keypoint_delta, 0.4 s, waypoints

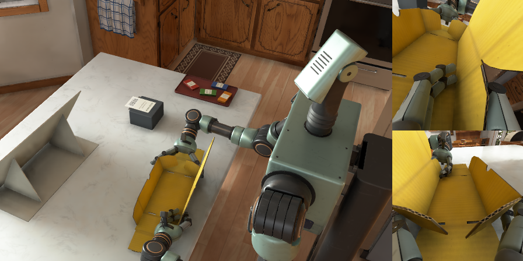R -24 1118 992, -27 34 -90, -96 0 28, 126, tips 0 -95 131, 12 97 133, -12 82 141. L -6 1128 803, 32 35 88, 94 -24 -25, 10, tips 0 18 146, 12 -11 146, -12 -8 145. Base. Camera 2073, 3 67 74, 100 -4 0

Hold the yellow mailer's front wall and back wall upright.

R502494499501505502501504502t500502502i500497501m500495502 L502510499502500498502502498t500497499i500500500m500496502 B500500500
